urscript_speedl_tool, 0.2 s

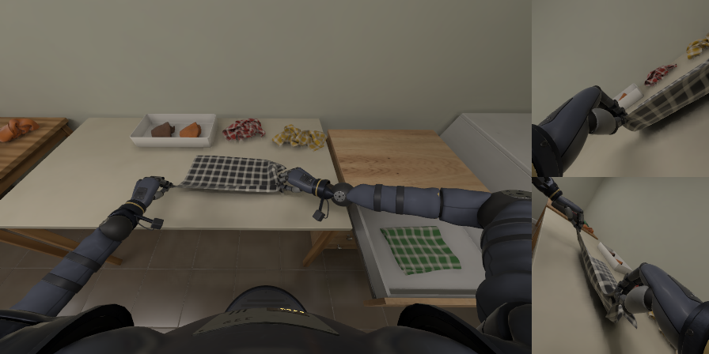R 62 556 388, -47 82 32, -68 -57 47, 0, tips 16 48 121, 20 59 126, 4 55 124, -13 52 122, -28 54 109. L -374 557 389, 7 77 63, -10 64 -76, 0, tips 15 -47 123, 22 -53 126, 4 -44 124, -13 -47 121, -28 -49 109. Base. Head 0 52. Camera 1470, 0 79 62, 100 0 0

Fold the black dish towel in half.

speedl(in_tool([0.072, -0.081, 0.042, 0.13, 0.05, -0.06]), a=5) # right
rq_move(255) # right
set_thumb([0.000, 0.000, 0.000]) # right
set_index([0.000, 0.000, 0.000]) # right
set_middle([0.000, 0.000, 0.000]) # right
set_ring([0.000, 0.000, 0.000]) # right
set_little([0.000, 0.000, 0.000]) # right
speedl(in_tool([0.009, 0.117, 0.013, -0.07, 0.01, -0.01]), a=5) # left
rq_move(255) # left
set_thumb([0.000, 0.000, 0.000]) # left
set_index([0.000, 0.000, 0.000]) # left
set_middle([0.000, 0.000, 0.000]) # left
set_ring([0.000, 0.000, 0.000]) # left
set_little([0.000, 0.000, 0.000]) # left
set_base([0.000, 0.000, 0.00])
set_head([0.00, 0.00])
